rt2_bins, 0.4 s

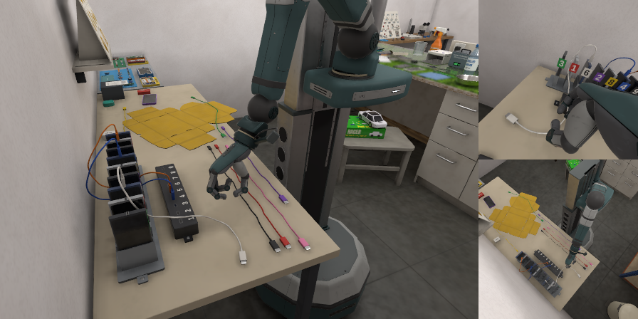R 265 -493 96, 37 -1 -93, -15 -99 -5, 6, tips 18 32 106, 18 63 108, 7 43 74. Base. Camera 806 -692 556, -79 33 -51, 38 92 0

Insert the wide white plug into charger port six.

0 128 128 128 128 128 128 238 128 128 128 128 128 128 128 128 128 182 128 128
